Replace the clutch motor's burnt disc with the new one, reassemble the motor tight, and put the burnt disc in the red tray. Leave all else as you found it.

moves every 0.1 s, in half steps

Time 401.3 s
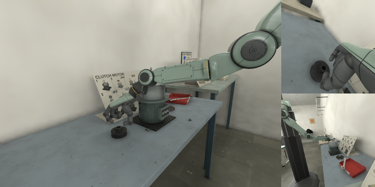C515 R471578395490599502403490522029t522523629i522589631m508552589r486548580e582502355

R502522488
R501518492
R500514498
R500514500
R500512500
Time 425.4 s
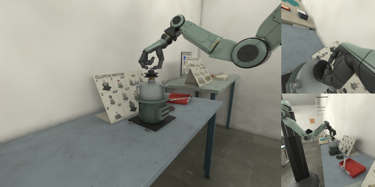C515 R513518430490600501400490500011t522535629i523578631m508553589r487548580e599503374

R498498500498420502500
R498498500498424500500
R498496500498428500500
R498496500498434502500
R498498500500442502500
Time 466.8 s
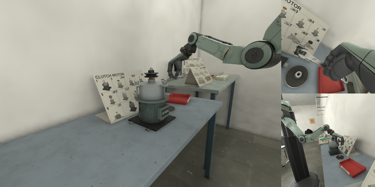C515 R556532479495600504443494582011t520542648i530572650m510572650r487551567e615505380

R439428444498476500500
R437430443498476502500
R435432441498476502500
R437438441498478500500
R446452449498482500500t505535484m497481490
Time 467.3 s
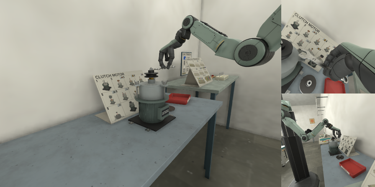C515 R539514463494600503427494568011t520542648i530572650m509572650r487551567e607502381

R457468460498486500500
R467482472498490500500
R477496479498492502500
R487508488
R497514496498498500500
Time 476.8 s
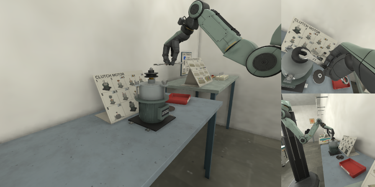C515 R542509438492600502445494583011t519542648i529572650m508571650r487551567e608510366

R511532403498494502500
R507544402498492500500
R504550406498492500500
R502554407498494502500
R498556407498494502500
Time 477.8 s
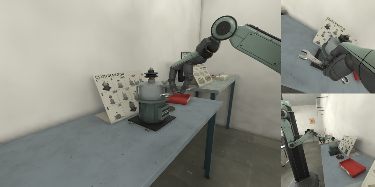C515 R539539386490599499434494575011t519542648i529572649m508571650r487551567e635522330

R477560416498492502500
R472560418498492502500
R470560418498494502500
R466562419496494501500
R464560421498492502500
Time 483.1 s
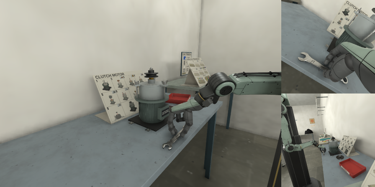C515 R539583383488599495425494565021t518536648i531577650m507576650r487551568e658522369

R500466500t501495500i500504500r500499506
R500446500i500501500r500499506
R500434500r500499506
R500456498r500499505
R500484498r500499503
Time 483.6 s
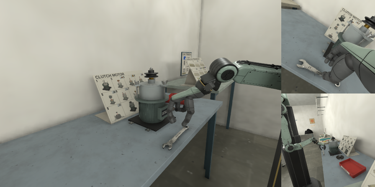C515 R539571383487599495425494566031t519531648i531581650m508581650r487549578e658522369

R498498500
hold
hold
hold
R537496541502500498500t500496500i500504500m500504500
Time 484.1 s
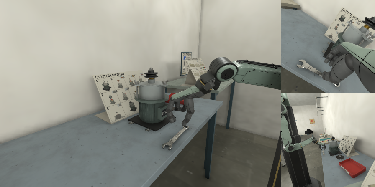C515 R540570384488599495425494565031t519531648i531581650m508581650r487548580e657522369

R574494580502500496500t500492500i500508500m500508500
R583494593501502496500t500492500i500508500m500508500
R572494594502502496500
R560496597503502494500
R548496599503502494500
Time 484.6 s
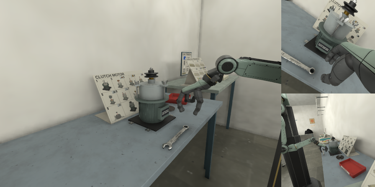C515 R560568410492600496425497566048t519523648i531590650m508590650r487548580e670521365

R535496605
R522496614504502497500
R505496620505502495500
R484498623503502492500
R464502622503502494500
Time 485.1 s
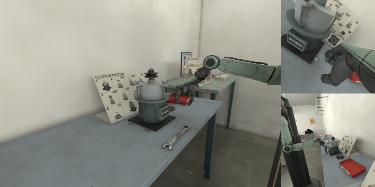C515 R563568439495600497425498567048t519523648i531590650m508590650r487548580e657522369

R448504618505502495500
R442504607505502495500
R442506591
R448510572504502499500
R461514551
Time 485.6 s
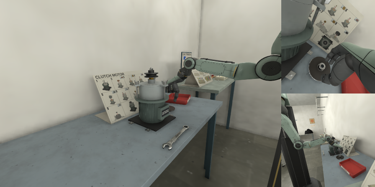C515 R549570466500600499426500567048t519523648i531590650m508590650r487548580e636518390

R474518531502502498500
R486524514
R491520505
R498512500
hold
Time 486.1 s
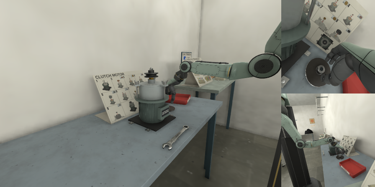C515 R545575471500600500427500568048t519523648i531590650m508590650r487548580e631516394

R500500498
hold
hold
R495510495
R491520491
R493524491
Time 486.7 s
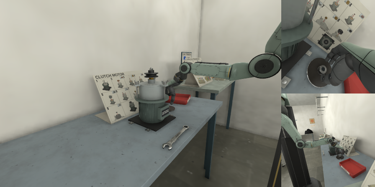C515 R544576470500600500427500568048t519523648i531590650m508590650r487548580e631516394

R495522493
R497518496
R498514498
R500512498
R500510500
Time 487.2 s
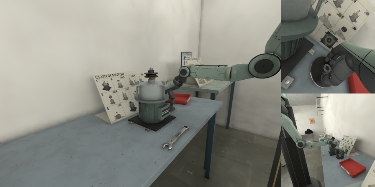C515 R543582469500600500427500568048t519523648i531590650m508590650r487548580e631516393

R500506500
hold
hold
Rt500504500i500497500m500496500
Rt500506500i500496500m500495500
Ri500496500m500495500
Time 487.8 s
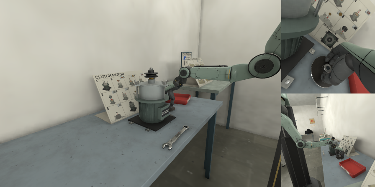C515 R543583469500600500427500568042t519526648i531587650m508587650r487548580e631516393

Rt500504500i500496500m500495500
Rt500503500i500496500m500495500
Rt500503500i500496500m500495500
Rt500503500i500496500m500495500
Rt500503500i500496500m500495500
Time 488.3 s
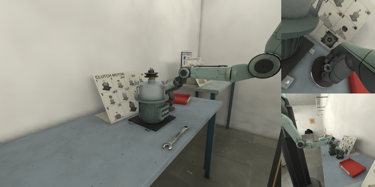C515 R543583469500600500427500568030t519531648i531581650m508580650r487548580e631516393

Rt500504500i500496500m500500499
Rt500504500i500496500
Rt500499500i500496500
Ri500496500
Ri500496500m500501500
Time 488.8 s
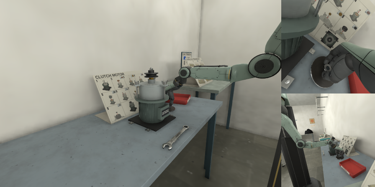C515 R543583469500600500427500568026t519532649i531574650m508580649r487548580e631516393

Rt500501500i499500500
Rt501507499i499498499m500498500r500500499
Rt501510498i499497499m500496499r500500496
Ri500496499
Rt500509498i500495499m500496499r500500496
Rt501511497i499494498r500500497
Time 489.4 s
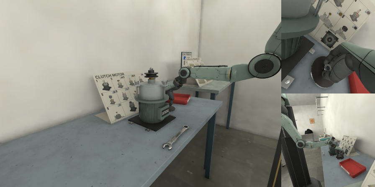C515 R543583469500600500427500568023t520535648i531574650m508579649r487548576e631516393

Rt501513497i499493498m500495498r500500497
R500496500r500500497
R500488500t501513497i499493498m500494498r500501497
R500480500t501514497i499492498r500501497
R502474502t501516496m499492498r500501497
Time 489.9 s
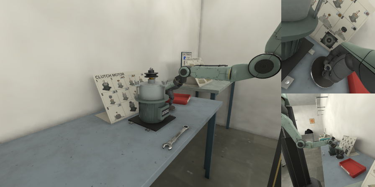C515 R543581469500600500427500568022t520536648i531573650m508579649r487549571e631516393

R509468511t501514496m499493498
R518460529t501515495i498492497m500492497r500501498
R534456549t502517495i498491497m500491497r500502499
R550456569t502518494i498490496m500491496
R556462580
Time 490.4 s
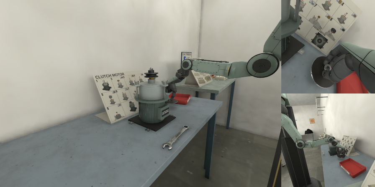C515 R550571479500600500427500568021t520536648i531573650m508578650r487551568e632515397

R559466586i498491497
R561474587
R561478587
R560484584
R556492580
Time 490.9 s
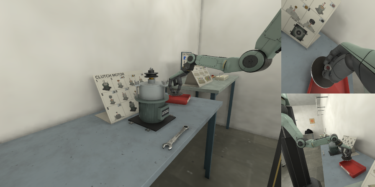C515 R567564503500600500427500568021t520536648i531573650m508578649r487552568e634510411

R548498567
R536506549
R524512531
R514520518
R505518509
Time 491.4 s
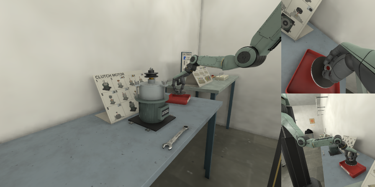C515 R576567516500600499427501568021t520536648i531573650m508578649r487552568e635506420

hold
R502500500
hold
hold
R500520498
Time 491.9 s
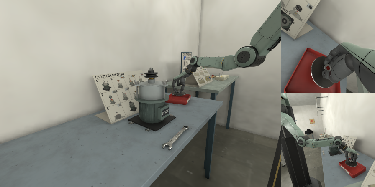C515 R577569516500600500427500568021t520536648i531573650m508578649r487552568e635506420

R498540498
R498542498
R500534500
R500526500
R500516500
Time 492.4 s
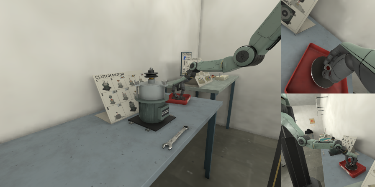C515 R576579516500600500427501568021t520536648i531573650m508578649r487552568e635505421

R500510500
R500510500
hold
hold
hold
hold
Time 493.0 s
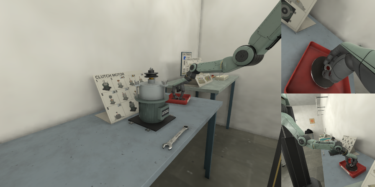C515 R576581516500600500427500568021t520536648i531573650m508578649r487552568e634505422

R500500498t500509498i499495499m500495499
R500502500t500501500i500499500m500499500
Rt500499500i500501500m500501500
hold
Rt500500499i500501500m500501500
Ri500501500m500501500
Rt500496500i500506500m500505500r500500501
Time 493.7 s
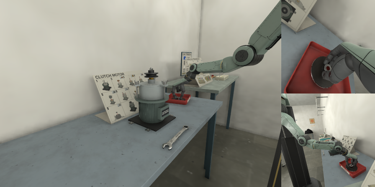C515 R576582516500600500427500568025t520533648i531575650m508580650r487552568e634505422

Rt500491500i500512500m500509500r500498505
Rt500488501i500514500m500511500r500497508
Rt500488500i500513500m500511500r500497508
Rt500491500i500510500m500509500r500499506
Rt500495500m500504500
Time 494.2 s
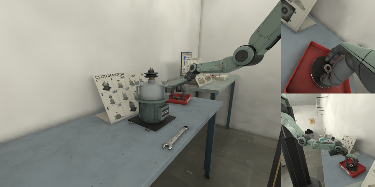C515 R576582516500600500427500568057t519519648i531593650m508595650r487548577e634505422

Rr500500502
Rm500499500
hold
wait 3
R500494500
R500486498
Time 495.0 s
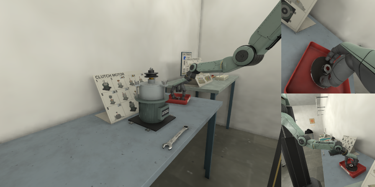C515 R576581516500600500427500568061t519516649i531596650m508596650r487548579e634505422

R500480498
R500478500
R500470500
R500458500
R500442500
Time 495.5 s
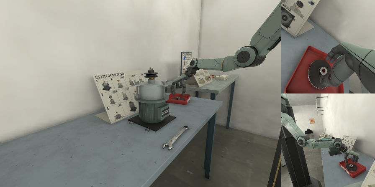C515 R576572516500600500427500568061t519516649i531596650m508596650r487548579e635506420

R500426500
R500416500
R500412500
R500432500
R500468502
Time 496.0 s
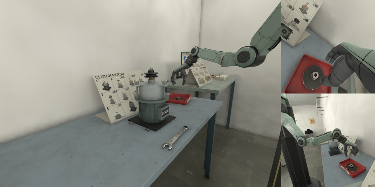C515 R576551516500600501427500568061t519516649i531596650m508596650r487548579e635506420

hold
hold
hold
hold
hold
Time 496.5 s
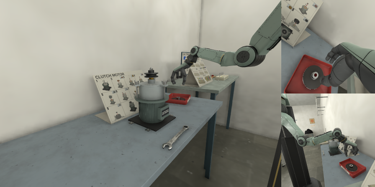C515 R576551516500600500427500568061t519516649i531596650m508596650r487548579e635506420

hold
hold
hold
hold
hold
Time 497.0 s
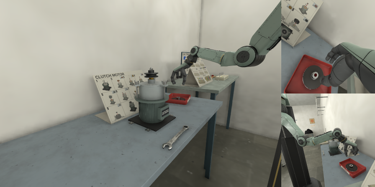C515 R576552516500600500427500568061t519516649i531596650m508596650r487548579e635506420

done
